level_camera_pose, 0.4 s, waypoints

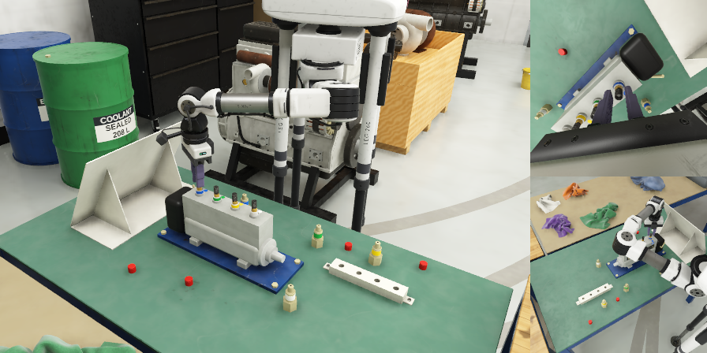R -176 607 1071, 0 100 1, -44 0 90, 22. Base. Camera 809, 1 48 87, 100 -1 0
R456652518500600501456500590022 B500500500

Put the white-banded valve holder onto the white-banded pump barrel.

R456651518500600501456499590029
